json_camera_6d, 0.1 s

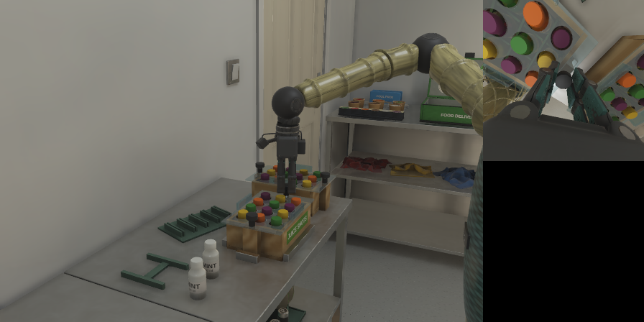R 126 66 1320, 1 95 30, 11 -30 95, 26. Base. Camera 1399, -1 -95 -30
{"arm": {"position": [0.126, 0.066, 1.320], "rotation": [-0.994, -0.021, 0.105, 0.106, -0.303, 0.947], "gripper": 0.026}, "base": [0.000, 0.000, 0.000]}

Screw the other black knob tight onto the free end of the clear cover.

{"arm": {"position": [0.126, 0.065, 1.321], "rotation": [-0.852, -0.156, 0.500, 0.524, -0.265, 0.810], "gripper": 0.021}, "base": [0.000, 0.000, 0.000]}
